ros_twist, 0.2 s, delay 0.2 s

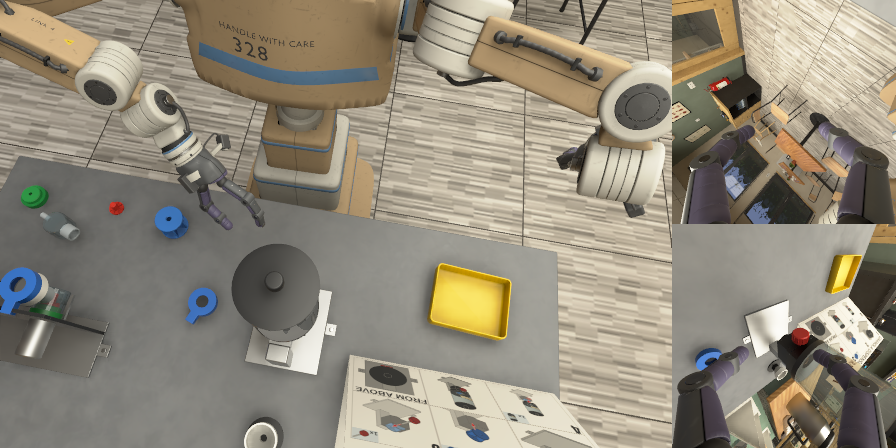R 413 -23 1021, 40 58 -71, 7 76 65, 75, tips 0 -49 146, 0 42 147. L 264 534 1207, -65 42 -63, 20 -71 -68, 75, tips 0 49 147, 0 -43 147. Base. Camera 680 161 1740, -37 -2 -93, -14 99 3

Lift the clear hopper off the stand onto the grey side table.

right_twist: {linear: {x: 0.079, y: 0.098, z: -0.056}, angular: {x: 0.34, y: -0.15, z: -0.09}}
right_gripper: {position: 0.035}
right_thumb: {thumb_x: 0.000, thumb_y: 0.066, thumb_z: -0.010}
right_index: {index_x: 0.000, index_y: -0.150, index_z: -0.035}
left_twist: {linear: {x: -0.115, y: 0.017, z: 0.071}, angular: {x: 0.92, y: 0.68, z: 0.45}}
left_gripper: {position: 0.036}
left_thumb: {thumb_x: 0.000, thumb_y: -0.060, thumb_z: -0.010}
left_index: {index_x: 0.000, index_y: 0.149, index_z: -0.035}
cmd_vel: {linear: {x: 0.000, y: 0.000}, angular: {z: 0.00}}
